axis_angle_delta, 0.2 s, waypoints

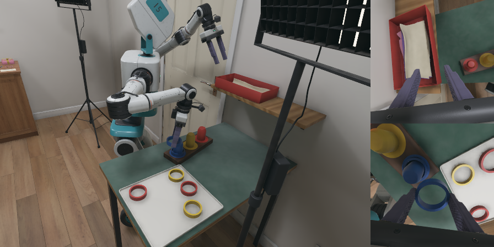R 216 -413 149, -18 1 -98, -12 -99 1, 74. L 476 -128 490, 44 -19 -88, -80 -54 -28, 55. Base. Camera 120 -1281 723, 14 87 -48, 99 -12 8

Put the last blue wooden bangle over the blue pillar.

right position: 2.0 3.9 -0.2; rotation: 0.14 -0.08 0.99 3.5; gripper: 6.5
left position: 0.0 0.0 0.0; rotation: -0.64 0.63 -0.44 0.1
base: 0.0 0.0 0.0
